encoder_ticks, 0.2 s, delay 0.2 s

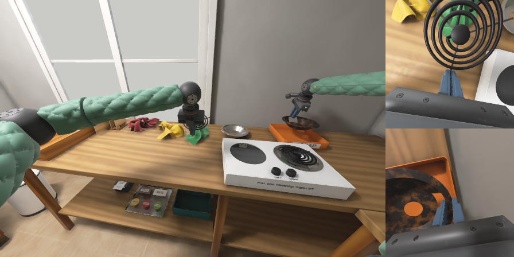R joints -25 115 7 71 -65 62 -78, 741 -914 138, 27 -13 -95, 86 -41 30, 14. L joints 97 15 -82 106 83 -90 -113, 678 -186 158, 27 -13 -95, -43 -90 0, 2. Torso joints 454. Base. Camera 149 -33 462, 85 -25 -46, -28 -96 0
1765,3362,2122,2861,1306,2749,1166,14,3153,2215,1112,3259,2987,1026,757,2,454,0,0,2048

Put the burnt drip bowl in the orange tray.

1724,3356,2135,2839,1313,2726,1150,0,3154,2216,1113,3261,2985,1028,758,0,454,0,0,2048
